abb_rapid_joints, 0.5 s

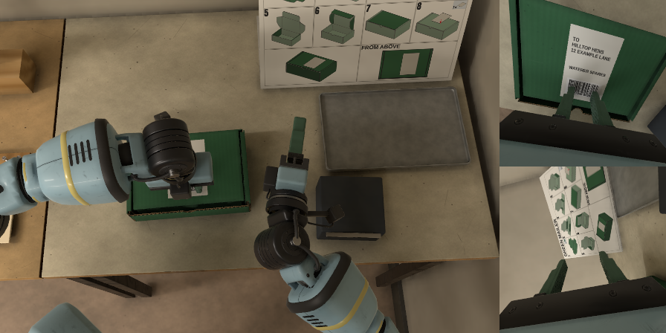R joints 98 15 -62 94 -4 -63 -27, 713 -7 162, 97 20 -11, -11 -1 -99, 60. L joints 138 30 -99 86 -77 89 81, 572 158 80, 1 0 -100, 44 -90 0, 30. Torso joints 326. Base. Camera 362 -63 978, 31 13 -94, 36 -93 -1
T_ROB_R: MoveAbsJ [98.1,14.6,-62.2,94.2,-4.4,-62.9,-27.1], vmax, fine, tool0;
T_ROB_R: g_MoveTo 60.3;
T_ROB_L: MoveAbsJ [137.7,30.1,-99.1,86.4,-77.3,89.3,81.3], vmax, fine, tool0;
T_ROB_L: g_MoveTo 30.1;
Set_torso [325.6];
Set_base [0.0,0.0,0.0];

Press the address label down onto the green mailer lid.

T_ROB_R: MoveAbsJ [98.1,14.5,-62.2,94.2,-4.4,-62.9,-27.2], vmax, fine, tool0;
T_ROB_L: MoveAbsJ [143.7,33.2,-95.5,85.3,-72.8,97.4,78.7], vmax, fine, tool0;
T_ROB_L: g_MoveTo 70.1;
Set_base [0.0,-0.1,0.0];
